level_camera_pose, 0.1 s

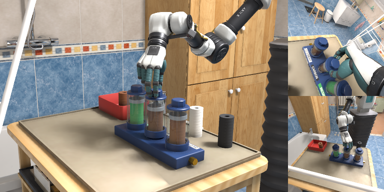R 38 251 1023, 0 100 0, -32 0 -95, 48, tips 15 15 124, 24 78 125, 6 78 125, -10 42 63, -22 40 56. Base. Camera 1244, 0 25 97, 100 0 0
R510563506500600500468500405048t500500500i500500500m500500500r500500500l500500500 B500500500

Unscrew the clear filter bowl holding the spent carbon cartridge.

R510563505500600500427500432048t500499500r500500501l500500502
